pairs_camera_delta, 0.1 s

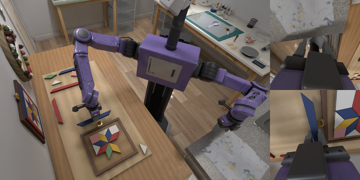R -241 165 958, -8 63 77, 49 70 -52, 22. L 451 208 841, -7 63 77, -98 9 -17, 55. Base. Camera 934, 7 -63 -77

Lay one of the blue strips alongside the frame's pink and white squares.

R: position x=+38 y=+43 z=-15 rotation rx=-0.8 ry=+0.0 rz=-0.7 grip=-22 | L: position x=+1 y=+0 z=+0 rotation rx=+0.0 ry=-0.1 rz=+0.0 | base forward=+0 left=+0 turn_left=+0.0
